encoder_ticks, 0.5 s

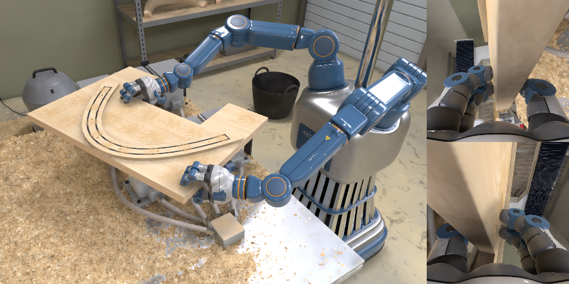R joints 45 68 55 74 -8 -22 -64, 782 -312 229, 99 3 -15, 15 0 99, 20, tips 0 -31 117, 15 11 113, -15 13 112. L joints 13 72 0 43 -95 -50 58, 793 139 219, 71 -70 -11, -8 7 -99, 19, tips 0 27 117, 16 -14 114, -15 -15 114. Torso joints 56. Camera 1101 742 855, -42 -68 -60, -85 53 1
2555,2825,2678,2889,1954,1799,1320,20,0,-31,117,15,11,113,-15,13,112,2193,2866,2053,2541,963,1483,2706,19,0,27,117,16,-14,114,-15,-15,114,56

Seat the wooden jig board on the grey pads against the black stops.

2565,2829,2670,2913,1946,1773,1323,6,0,-9,107,15,8,111,-15,12,112,2200,2901,2049,2510,963,1468,2704,5,0,25,116,16,-13,114,-15,-14,114,57
